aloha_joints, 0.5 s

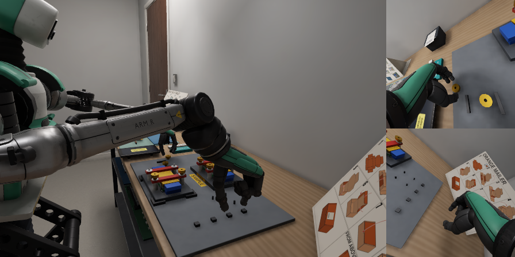R joints 98 93 -89 123 70 -59 35, 464 -361 146, 2 0 -100, 100 1 2, 17, tips 15 24 124, 15 69 126, 6 44 74, -10 40 66, -21 39 60. L joints 72 65 -78 115 40 -74 76, 525 267 48, 2 0 -100, -94 -35 -2, 35, tips 15 -22 124, 24 -71 125, 6 -72 125, -10 -40 66, -21 -39 60. Torso joints 251. Base. Camera 213 -714 400, 40 89 -23, 91 -41 1
[1.264, 1.130, -1.354, 2.003, 0.694, -1.289, 1.335, 0.36, 0.015, -0.022, 0.124, 0.024, -0.071, 0.125, 0.006, -0.072, 0.125, -0.010, -0.040, 0.066, -0.021, -0.039, 0.060, 1.708, 1.625, -1.558, 2.145, 1.226, -1.032, 0.611, 0.18, 0.015, 0.024, 0.124, 0.015, 0.069, 0.126, 0.006, 0.044, 0.074, -0.010, 0.040, 0.066, -0.021, 0.039, 0.060, 0.251, 0.000, 0.000, 0.000]

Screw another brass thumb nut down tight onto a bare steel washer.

[1.228, 1.120, -1.367, 1.978, 0.664, -1.254, 1.351, 0.25, 0.015, -0.028, 0.124, 0.024, -0.066, 0.125, 0.006, -0.065, 0.125, -0.010, -0.040, 0.066, -0.021, -0.039, 0.059, 1.708, 1.625, -1.559, 2.147, 1.225, -1.032, 0.612, 0.18, 0.015, 0.025, 0.124, 0.016, 0.068, 0.126, 0.006, 0.044, 0.074, -0.010, 0.041, 0.066, -0.021, 0.039, 0.059, 0.251, 0.000, 0.000, 0.000]
